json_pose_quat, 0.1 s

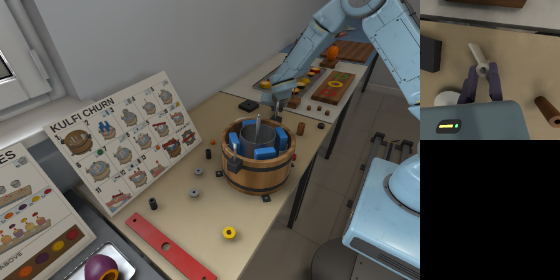R 558 -191 44, 17 -47 -87, -94 -33 0, 21. Base. Camera 241 643 564, 52 -59 -62, -78 -62 -6
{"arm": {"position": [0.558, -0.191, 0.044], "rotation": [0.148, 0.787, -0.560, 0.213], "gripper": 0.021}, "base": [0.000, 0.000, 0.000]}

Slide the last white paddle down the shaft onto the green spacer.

{"arm": {"position": [0.556, -0.188, 0.055], "rotation": [0.147, 0.789, -0.556, 0.213], "gripper": 0.000}}
